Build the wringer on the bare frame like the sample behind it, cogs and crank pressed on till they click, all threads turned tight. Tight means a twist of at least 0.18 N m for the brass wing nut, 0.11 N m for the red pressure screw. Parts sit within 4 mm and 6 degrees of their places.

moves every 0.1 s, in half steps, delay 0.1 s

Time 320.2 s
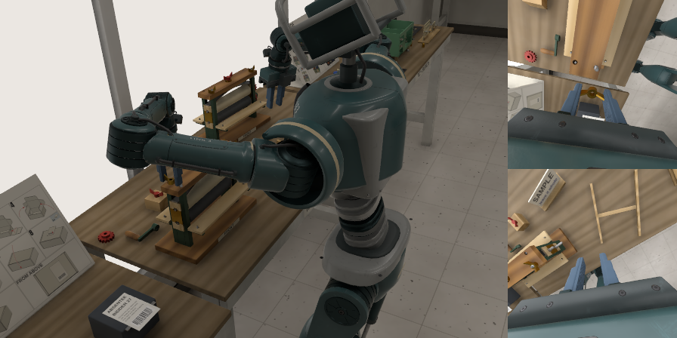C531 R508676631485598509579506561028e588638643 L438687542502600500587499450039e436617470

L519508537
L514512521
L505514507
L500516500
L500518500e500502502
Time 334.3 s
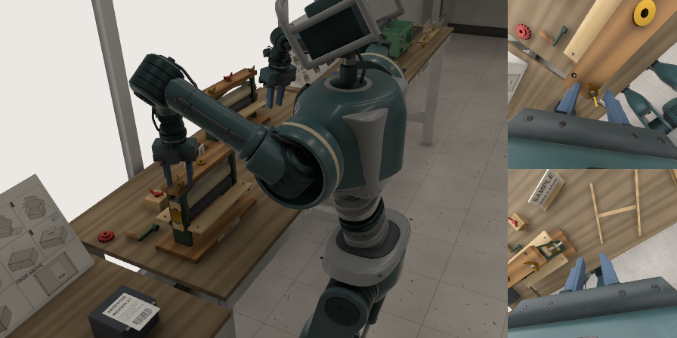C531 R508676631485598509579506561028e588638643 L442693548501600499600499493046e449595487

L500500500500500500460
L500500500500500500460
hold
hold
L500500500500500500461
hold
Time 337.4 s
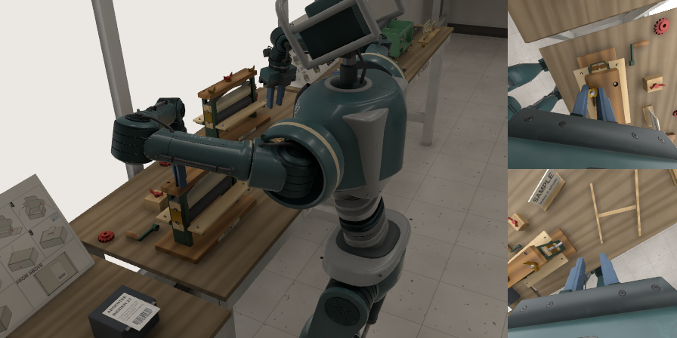C531 R508676631485598509579506561028e588638643 L442694548502600500466501594016e436621475

L498500502500618500500
L498500502500616500500e498510500
L498500502500616500500
L497500504500616500500e498508500
L497500504502614500500
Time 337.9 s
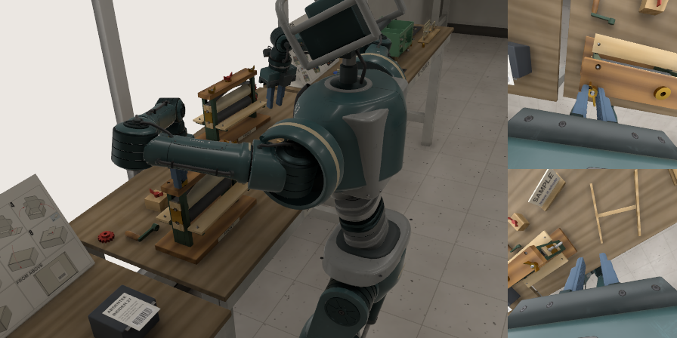C531 R508676631485598509579506561028e588638643 L442694547502600499569500572016e435624475

L499500504502616500500e498508498
L499500504502588500500
L499500504502542500500
L499500504500512500530
hold
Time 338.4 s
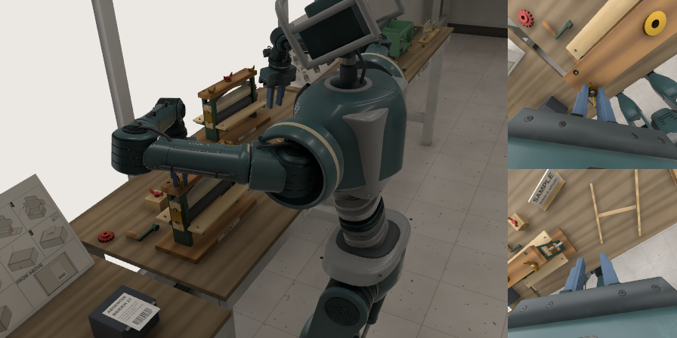C531 R508676631485598509579506561028e588638643 L442694547501600499600499507016e435625475

hold
hold
hold
hold
L500500500502474500500
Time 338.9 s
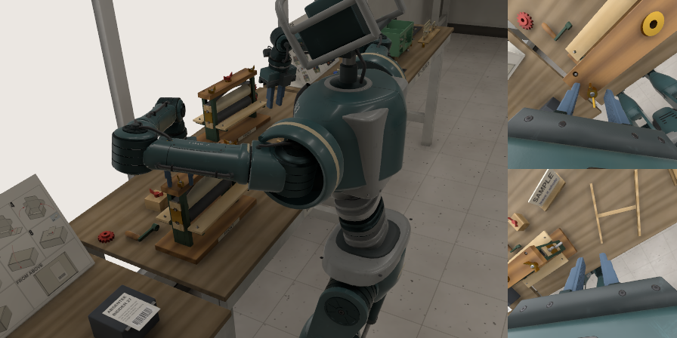C531 R508676631485598509579506561028e588638643 L442694548501600499600499507046e435625475

L500500500502426500500e502490500
L500500500500394500500
L500500500500388500500
L500500500500384500500e502488500
L500500500500384500500
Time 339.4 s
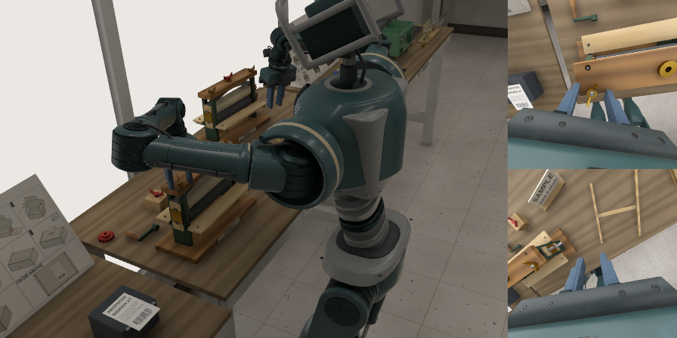C531 R508676631485598509579506561028e588638643 L442694548501600499565500576046e435623475

L500498500500410500500
L500500500500456500500
hold
hold
L500500500500452500500e502490500
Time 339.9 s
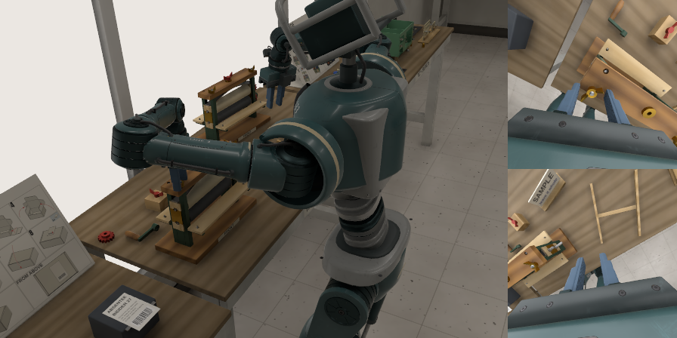C531 R508676631485598509579506561028e588638643 L442694548502600499518500598046e436622475

L500500500500402500500
L500500500500386500500e504486503
L500500498500384500500
L500500498500386500500e504486501
L500500500500384500500
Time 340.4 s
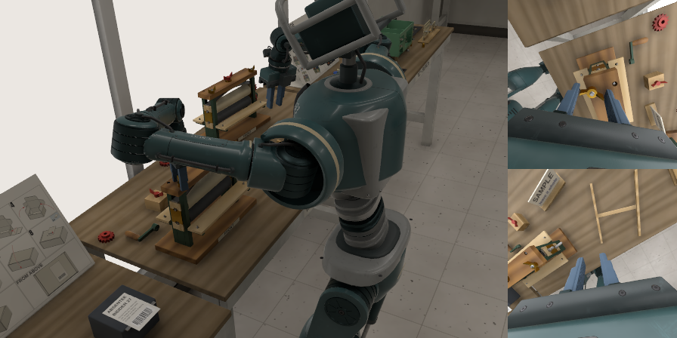C531 R508676631485598509579506561028e588639643 L442694547502600500433501575046e436619475

L500500500500384500500e504486503
L500500500500384500500
L500500500500386500500e505484505
L500500500500382500500
L500498500500382500500e507482507
